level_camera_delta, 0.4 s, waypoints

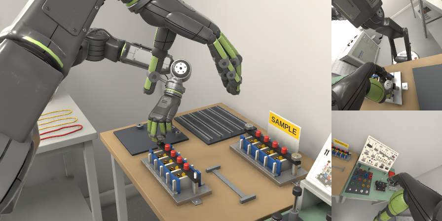R 29 208 524, 0 100 0, 100 0 10, 96, tips 15 -12 123, 21 106 124, 4 106 125, -13 107 122, -28 104 102. L -36 608 1080, 0 100 0, 58 0 82, 20, tips 15 -29 124, 25 -63 126, 6 -64 126, -10 -43 56, -22 -42 51. Base. Camera 1542, -1 43 90, 100 3 0

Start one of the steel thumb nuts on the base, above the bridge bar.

R500500500500500500500t500500500 L502499499500521500485t499486496i499507498m500507498r500500500l500500500 B500500500
